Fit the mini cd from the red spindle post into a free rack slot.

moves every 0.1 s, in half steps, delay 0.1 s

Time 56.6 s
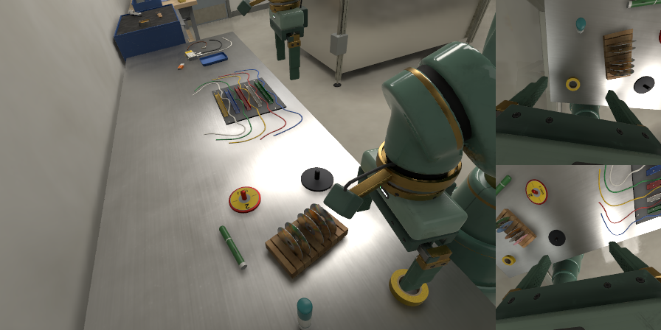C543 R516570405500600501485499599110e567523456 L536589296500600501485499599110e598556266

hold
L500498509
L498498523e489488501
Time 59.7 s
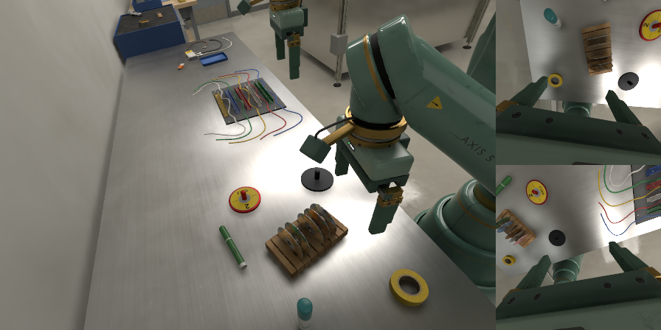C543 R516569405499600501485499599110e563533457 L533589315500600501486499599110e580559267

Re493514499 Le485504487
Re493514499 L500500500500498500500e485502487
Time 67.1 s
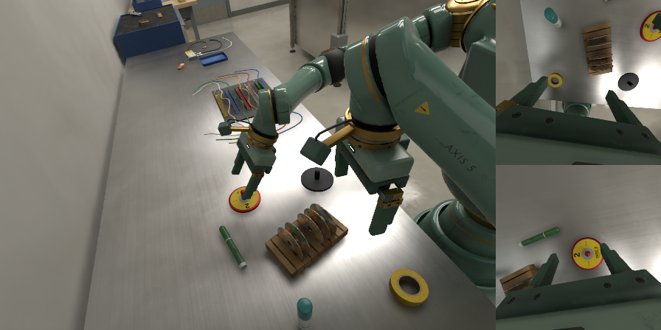C543 R479621360452587486468498595079e549582425 L533589315500600501485499599110e572562261

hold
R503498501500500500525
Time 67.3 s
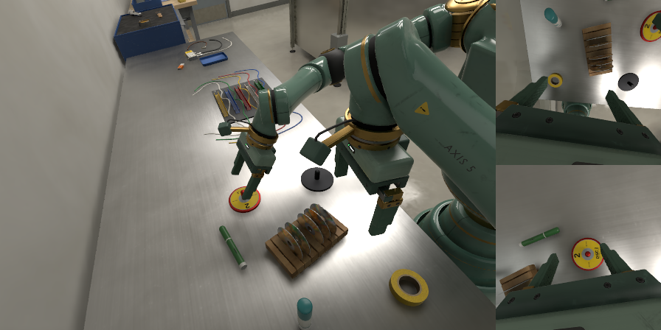C543 R479621360453587486468498595079e549582425 L533589315500600501485499599110e572562261

hold
hold
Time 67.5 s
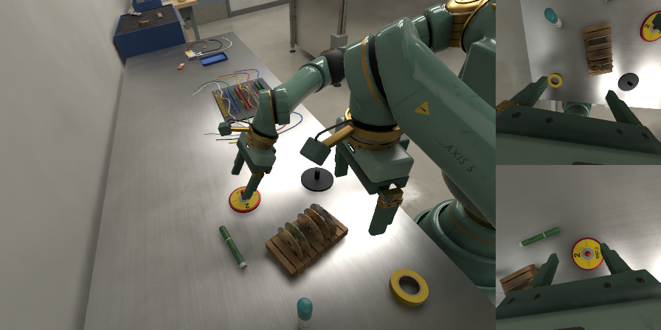C543 R479621360453587486468498595091e549582425 L533589315500600501485499599110e572562261

hold
hold
R501504502501500497500
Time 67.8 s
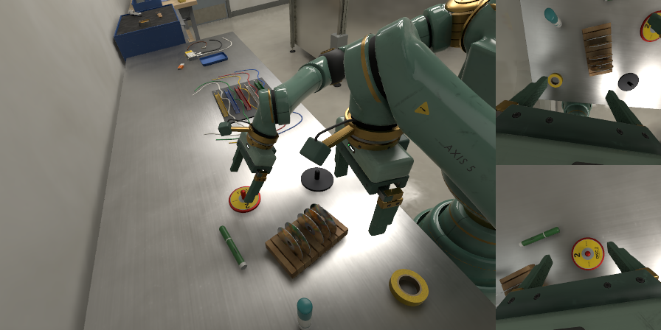C543 R479621360453587486468498595104e549582425 L533589315500600501485499599110e572562261

R500510504501502493500
R501522511503504483500
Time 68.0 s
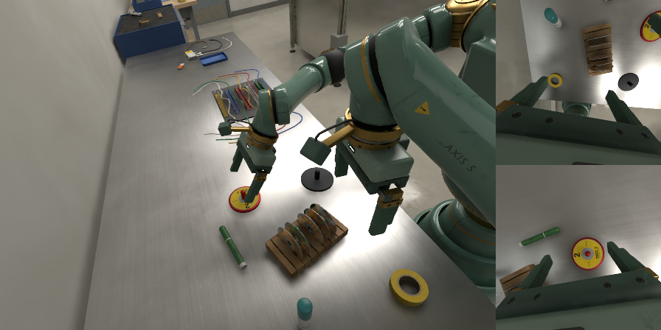C543 R479621360453587486468498595104e549582425 L533589315500600501485499599110e572562261

R503536519506504472500
R503544519506504472500
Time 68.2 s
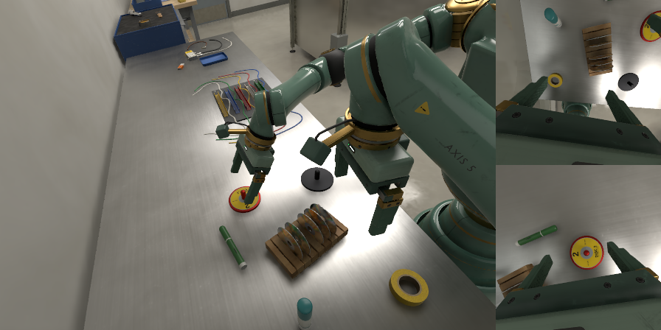C543 R479623361458590488469499595104e549582423 L533589315500600501485499599110e572562261

R498548514506504477500
R495548509504504485500
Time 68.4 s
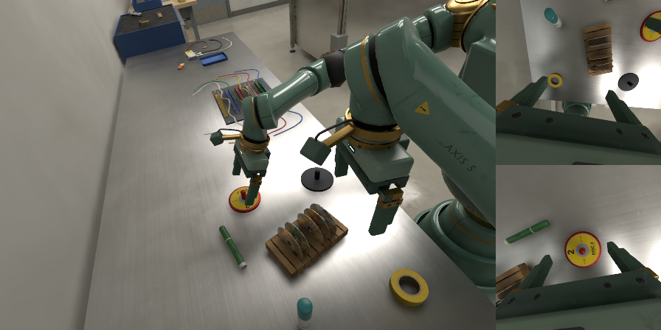C543 R479628364468594490470500595104e548582419 L533589315500600501485499599110e572562261

R494544501501502493500
R493538499
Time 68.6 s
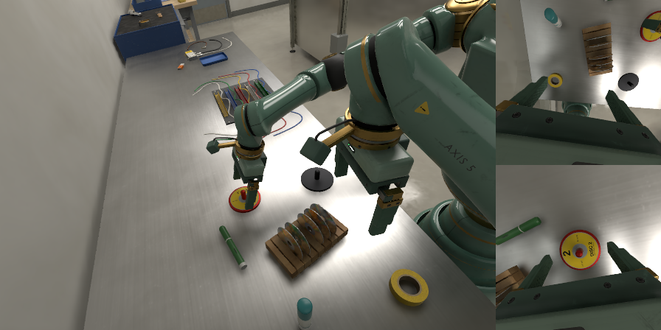C543 R478634365474596492472500596104e548582415 L533589315500600501485499599110e572562261

R495528498
R497516499
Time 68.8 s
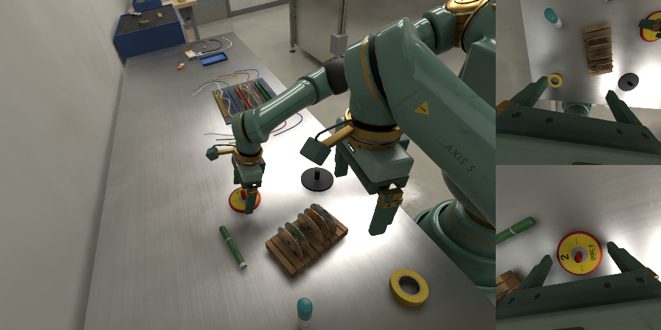C543 R477638364475597492472501596104e549584412 L533589315500600501485499599110e572562261

hold
R500502500
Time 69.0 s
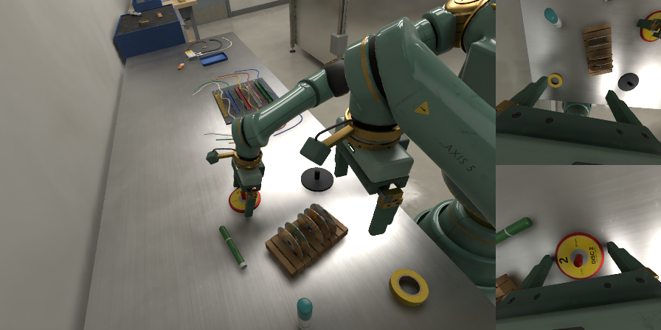C543 R477640364475597493472500596104e549584411 L533589315500600501485499599110e572562261

hold
hold
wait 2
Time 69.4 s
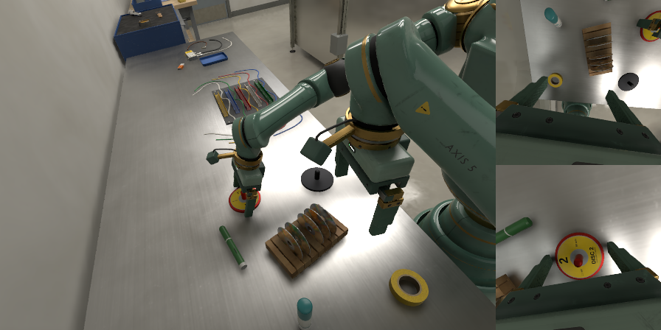C543 R477640364475597493472500596104e549584411 L533589315500600501485499599110e572562261

R500502500500500500475 L500500500500500500460
L500500500500500500460
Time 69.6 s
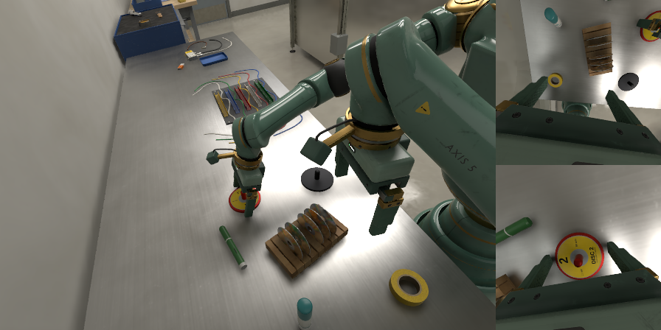C543 R477640364475597493472499596102e549584411 L533589315500600501485499599110e572562261

L500498500500500500460
L500498500500500500460
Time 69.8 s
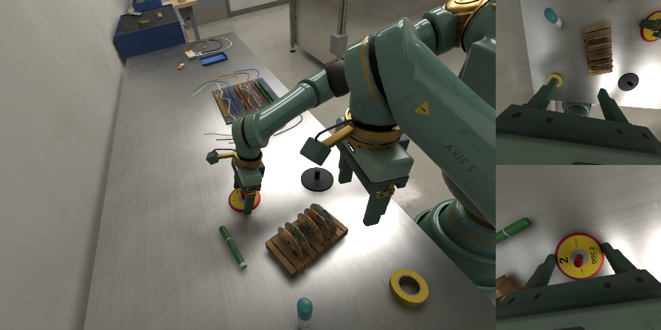C543 R477640365475597494472499596089e549584411 L533589315500600501485499599068e572562261

L500500500500500500460
L502500499500500500486
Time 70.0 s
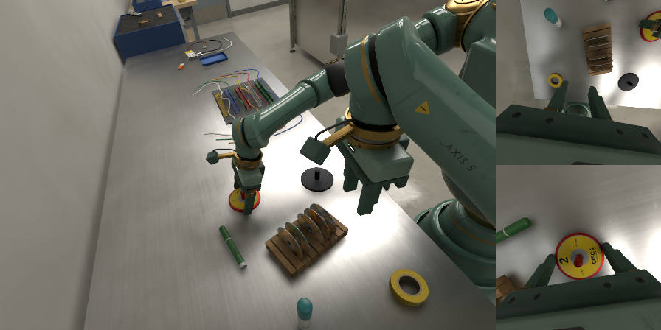C543 R477640365475597494472499596089e549584411 L533589315500600501485499599028e572562261

hold
hold
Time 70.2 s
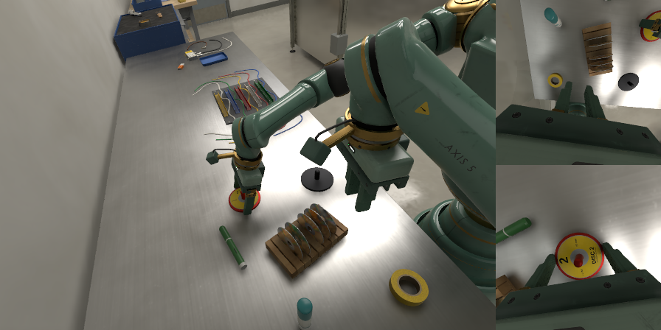C543 R477640365475597494472499596089e549584411 L533589315500600501485499599025e572562261

R501496497
R501480497
R500460500
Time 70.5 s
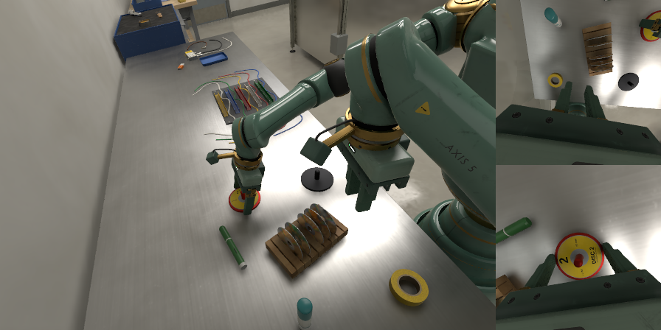C543 R477640364475597493472499596089e549584411 L533589315500600501485499599025e572562261

R502442499499500503500
R503436496497498508500
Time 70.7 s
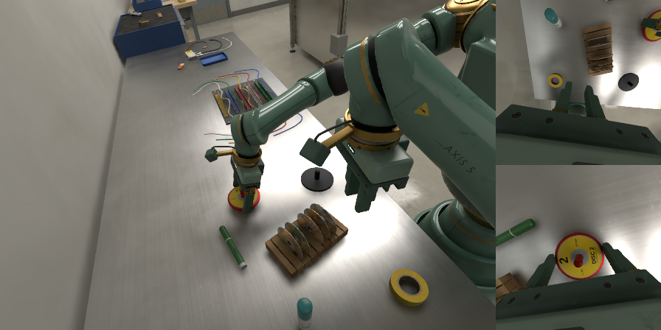C543 R477636364475596493472500596089e549583412 L533589315500600501485499599025e572562261

R504446494495496518500
R507458488495496525500
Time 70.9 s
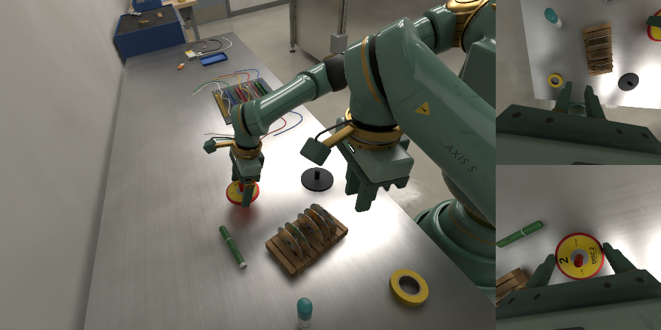C543 R477630364472596492471500596089e548581414 L533589315500600501485499599025e572562261

R509462482494494532500
R510458479493492535500e507506550 L501498502
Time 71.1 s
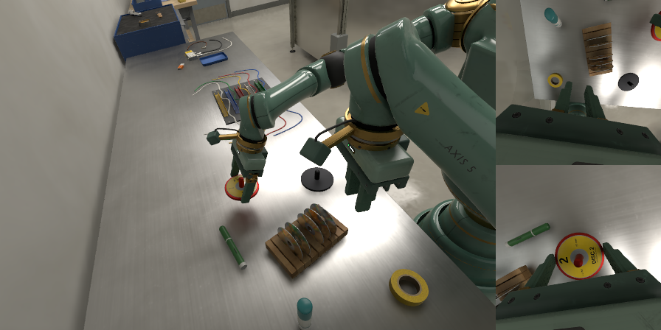C543 R477625363463592490470499595089e548582419 L533589315500600501485499599025e572562261

R513458480491492536500 L496494504503498501500
R513456480492494538500 L489486510
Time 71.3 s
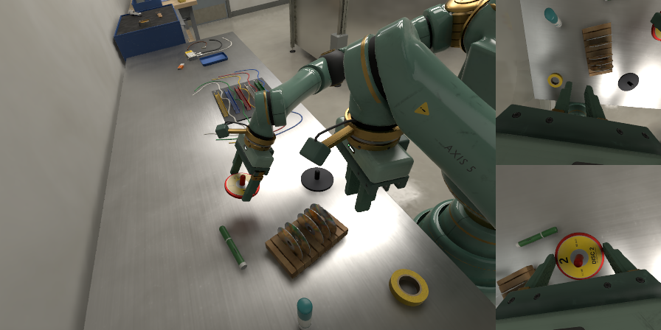C543 R478621360452587486468497595089e549582425 L533589315500600501485499599025e572562261

R510456479492494538500 L479476517507496501500e495476512
R510454479491492536500 L470464521512492501500e493466517
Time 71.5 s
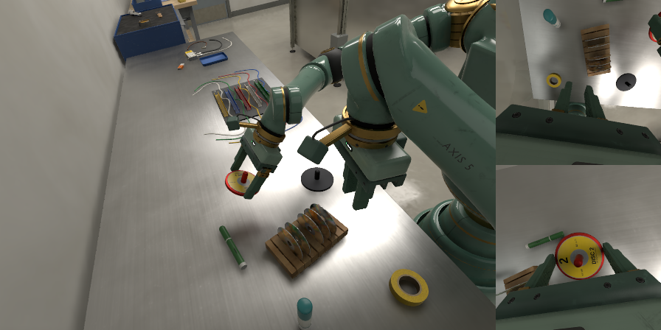C543 R480616358441579482466495594089e550584429 L532588316500600502484498599025e572561262

R513456480492492538500 L462456528514490502500e492468524
R513454480492494538500 L456452533515490504500
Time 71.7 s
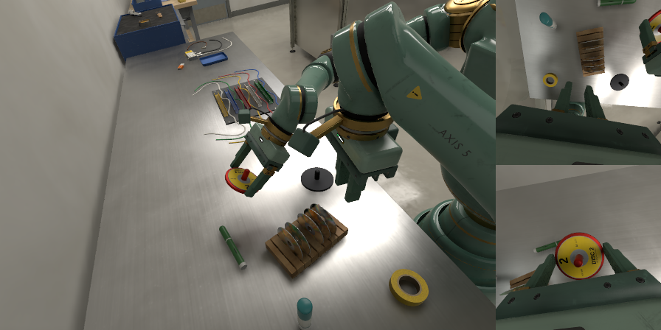C543 R481612356431569478464494593089e551585432 L529584318500600506481494598025e571557264

R513454480492494538500 L454450534516490505500
R513454482492494538500 L454448534518488505500
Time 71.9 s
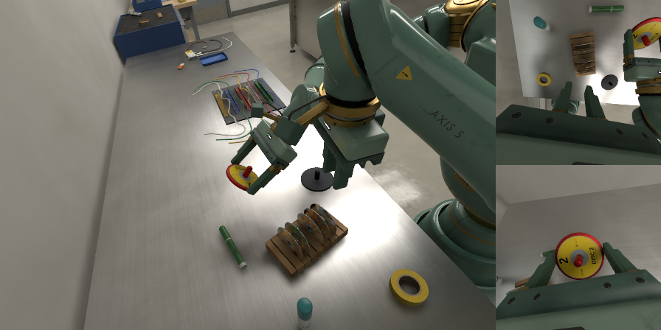C543 R482607354423558474463491592089e552586434 L524579322499599512478488597025e569554268

R515454481492492538500 L454448534518488505500
R515454481492492538500 L454448534517490503500
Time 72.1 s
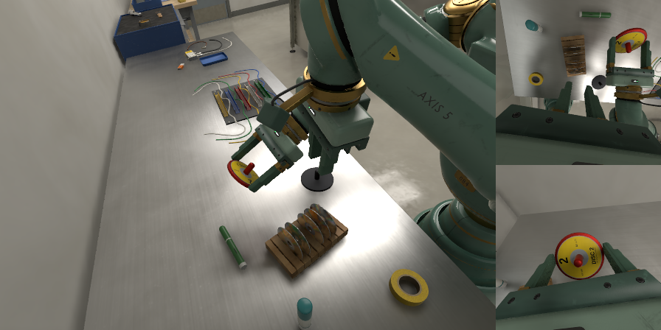C543 R483602352416546471462489592089e553588435 L519574325497598518474482595025e568552272

R515454481492494538500e505512506 L452448535515490504500
R517452480492494538500 L452452535516488505500
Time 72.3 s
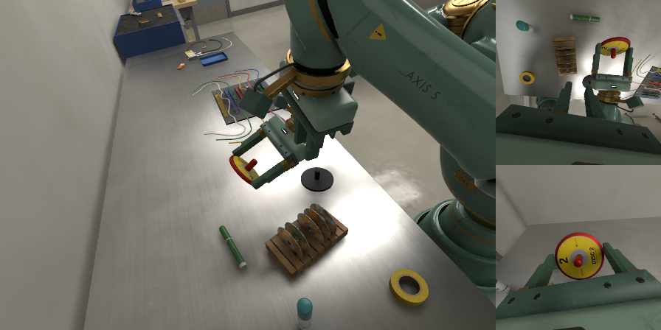C543 R485597350412534467461486591089e554590436 L513569329496597524471476592025e567549278

R517450480492494538500 L458462532516490505500
R517452480492494538500 L463474529513492505500
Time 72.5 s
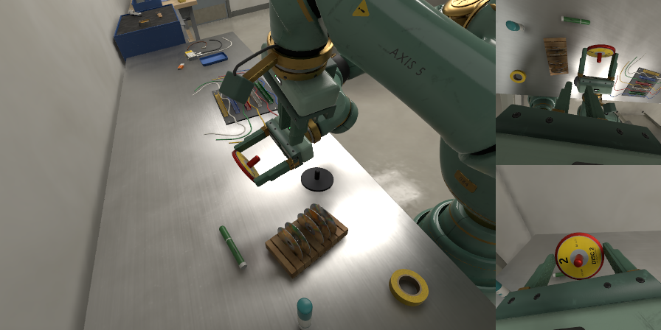C543 R486592347409520464461484591089e554591436 L508564333494595530467470590025e566546284

R519452480492492538500 L473494527508494503500
R518454482494492537500 L484508521505496502500
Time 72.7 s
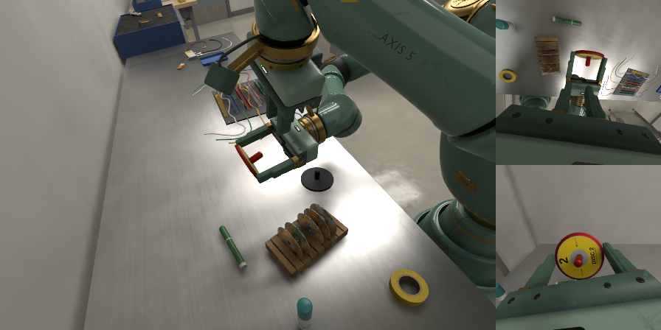C543 R488587345408506462461481590089e555593436 L504561336492594534465465587025e566543290

R517460485494494532500e503506496 L491514513
R514468488495496525500 L496514506
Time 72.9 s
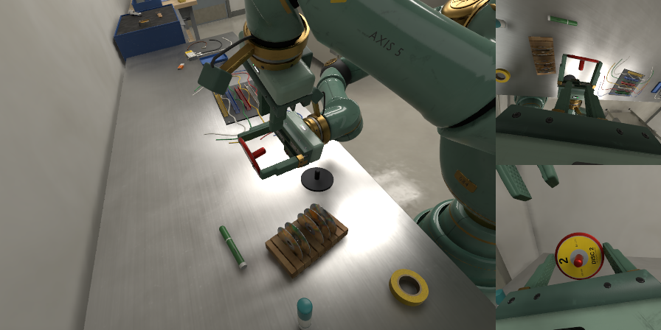C543 R490582343409493459461478590089e556595436 L502562338492593536464464586025e565543292

R510478493497498517500 L500508504
R505490497497498508500
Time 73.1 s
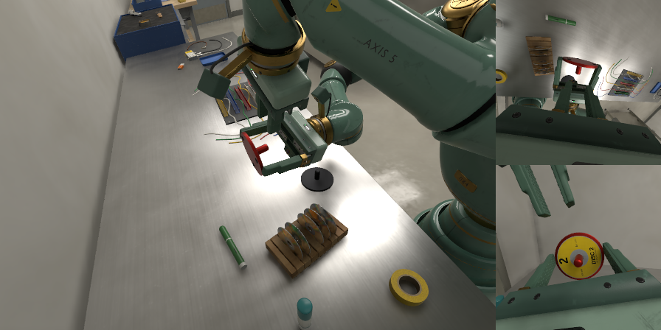C543 R492579342411484458462476589089e556595435 L501563339491593536464463585025e565544293

L503500501
hold
